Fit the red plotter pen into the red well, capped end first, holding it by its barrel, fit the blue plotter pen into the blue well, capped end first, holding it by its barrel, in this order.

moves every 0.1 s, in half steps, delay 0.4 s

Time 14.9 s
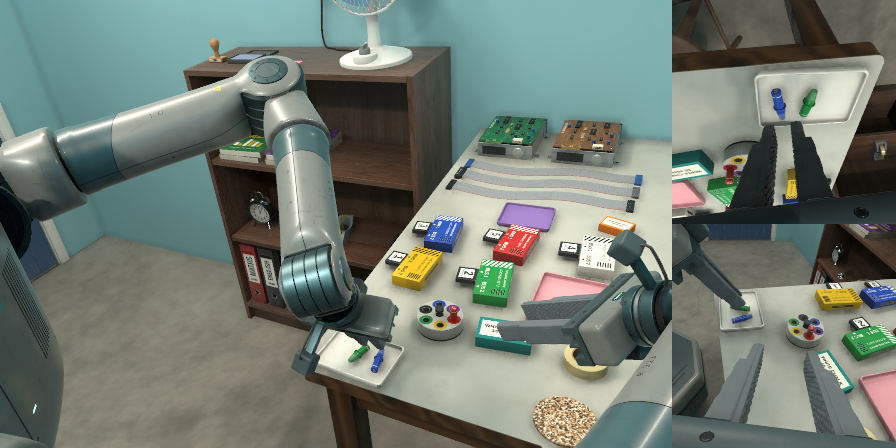C531 R544628390447554566578500563044e510599296 L496651410521583552408499540016e468562452

hold
hold
hold
hold
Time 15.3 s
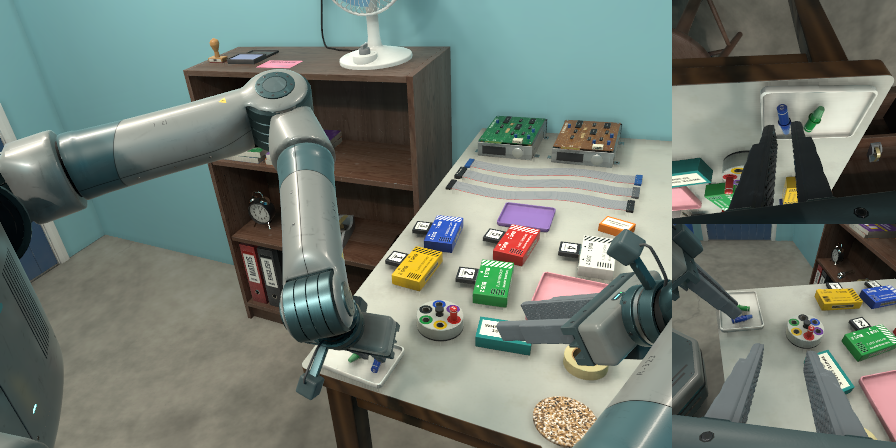C531 R544628390447554566578500563044e510599296 L496655409522582554407500537016e469566449

R495498504 L496496502
L494496502
hold
R497498503
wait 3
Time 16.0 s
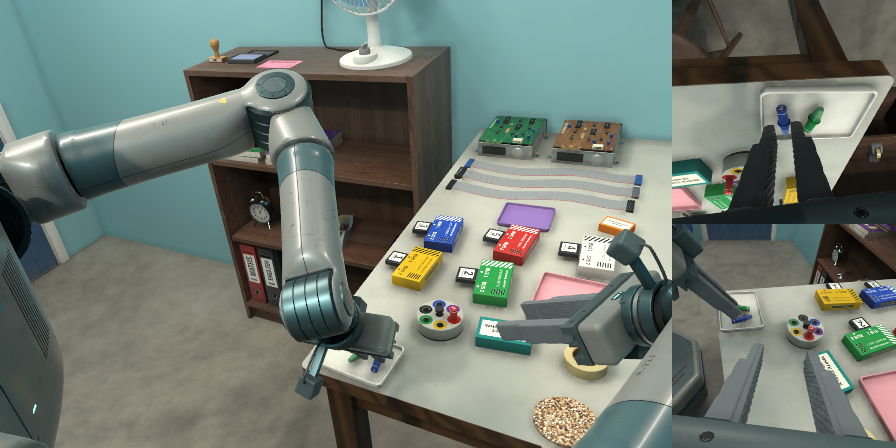C531 R544628390447554566578500563044e510599296 L496655409522582553407500538016e469566450

L499506503
L499514503
L499526503
L499532503
L499530503e502518499
